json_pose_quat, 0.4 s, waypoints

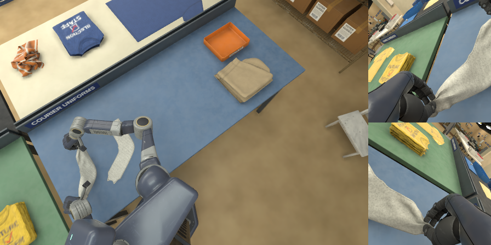R 608 -116 910, 3 -2 -100, 54 84 0, 1, tips 16 43 122, 21 59 125, 4 59 125, -12 55 122, -28 57 109. L 395 87 915, 0 1 -100, -90 -43 0, 0, tips 16 -44 122, 21 -59 125, 4 -57 124, -13 -54 121, -28 -57 109. Base. Camera -40 -247 2016, 20 -27 -94, -83 -56 -1
{"right": {"position": [0.608, -0.116, 0.910], "rotation": [0.016, 0.283, 0.959, -0.004], "gripper": 0.001, "thumb": [0.016, 0.043, 0.122], "index": [0.021, 0.059, 0.125], "middle": [0.004, 0.059, 0.125], "ring": [-0.012, 0.055, 0.122], "little": [-0.028, 0.057, 0.109]}, "left": {"position": [0.395, 0.087, 0.915], "rotation": [0.003, -0.846, 0.534, 0.004], "gripper": 0.000, "thumb": [0.016, -0.044, 0.122], "index": [0.021, -0.059, 0.125], "middle": [0.004, -0.057, 0.124], "ring": [-0.013, -0.054, 0.121], "little": [-0.028, -0.057, 0.109]}, "base": [0.000, 0.000, 0.000]}

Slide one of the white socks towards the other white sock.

{"right": {"position": [0.599, -0.129, 0.931], "rotation": [0.013, 0.291, 0.957, -0.007], "gripper": 0.000, "thumb": [0.017, 0.055, 0.117], "index": [0.020, 0.050, 0.122], "middle": [0.005, 0.055, 0.123], "ring": [-0.012, 0.056, 0.122]}, "left": {"position": [0.387, 0.079, 0.935], "rotation": [0.007, -0.842, 0.539, 0.009], "thumb": [0.017, -0.054, 0.117], "index": [0.020, -0.050, 0.121], "middle": [0.004, -0.054, 0.123]}}
